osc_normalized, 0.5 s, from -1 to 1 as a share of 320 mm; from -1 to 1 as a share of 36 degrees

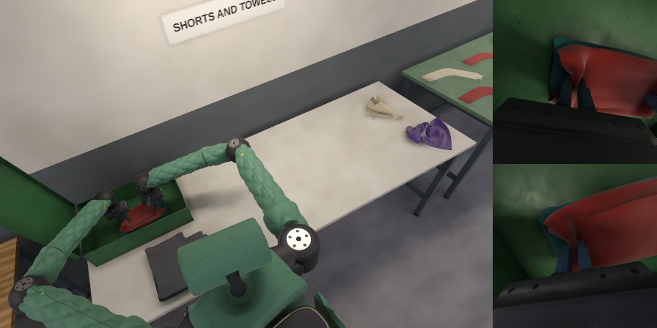R 870 46 48, 1 5 -100, 19 98 5, 12. L 905 215 48, -1 -4 -100, -19 -98 5, 12. Base. Camera -203 72 1317, 57 -34 -75, -61 -79 -11

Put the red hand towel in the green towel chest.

[0.003, 0.016, 0.001, 0.032, -0.009, 0.000, 0.91, -0.002, -0.014, 0.000, -0.029, 0.014, 0.001, 0.91, 0.000, 0.000, 0.000]
